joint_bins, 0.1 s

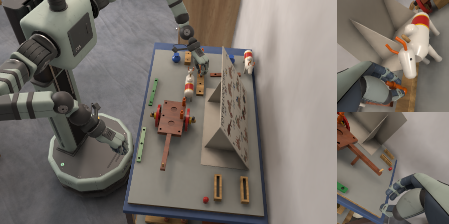R joints 149 77 33 124 51 16 -55, 469 -333 184, 8 0 -100, 99 8 8, 18, tips 13 24 105, 19 55 106, 5 54 106, -9 33 55. L joints 117 33 -1 96 -28 9 -58, 563 279 51, 18 -9 -98, -87 45 -20, 8, tips 13 -29 105, 20 -49 106, 6 -50 106, -8 -34 53. Torso joints 736. Base. Camera 859 -834 1171, -24 58 -78, 92 40 2

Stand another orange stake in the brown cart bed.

128 128 128 128 128 128 128 57 128 128 128 128 128 128 128 128 128 128 128 128 131 128 127 130 129 128 129 0 128 128 128 128 128 128 128 128 128 128 128 128 128 128 128 128
